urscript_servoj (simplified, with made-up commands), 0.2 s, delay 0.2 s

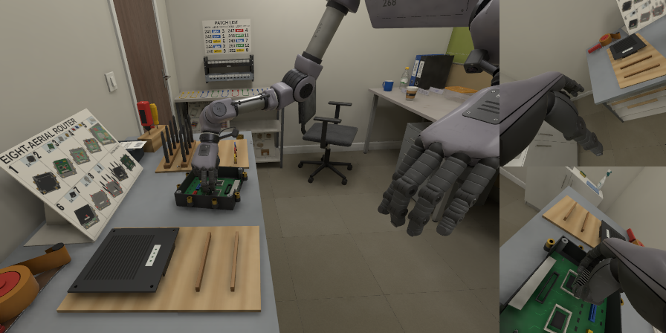R joints 13 15 73 45 -65 -59, 507 -307 912, 0 0 -100, 68 73 0, 28, tips 15 25 124, 22 64 124, 5 73 126, -12 43 56, -28 40 51. L joints 9 12 127 20 -98 -3, 470 280 1173, 0 0 -100, -97 26 0, 96, tips 15 12 123, 26 -106 124, 5 -106 125, -16 -106 122, -40 -102 103. Torso joints 678. Base. Camera 796 379 1366, -47 -74 -47, -83 55 -3
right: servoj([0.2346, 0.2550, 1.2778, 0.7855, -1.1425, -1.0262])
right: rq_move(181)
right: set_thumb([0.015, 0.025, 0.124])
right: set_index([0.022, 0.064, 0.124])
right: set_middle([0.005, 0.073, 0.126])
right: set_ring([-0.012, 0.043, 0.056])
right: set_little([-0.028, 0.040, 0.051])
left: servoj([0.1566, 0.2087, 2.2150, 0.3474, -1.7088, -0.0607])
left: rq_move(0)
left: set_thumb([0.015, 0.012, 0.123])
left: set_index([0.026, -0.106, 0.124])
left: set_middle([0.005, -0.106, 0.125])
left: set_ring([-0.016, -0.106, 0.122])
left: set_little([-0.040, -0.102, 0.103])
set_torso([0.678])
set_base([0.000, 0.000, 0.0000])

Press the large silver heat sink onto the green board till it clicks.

right: servoj([0.2581, 0.2677, 1.1834, 0.8684, -1.1121, -1.1475])
right: rq_move(220)
right: set_thumb([0.017, 0.057, 0.112])
right: set_index([0.022, 0.056, 0.122])
right: set_middle([0.005, 0.049, 0.116])
left: set_index([0.026, -0.105, 0.124])
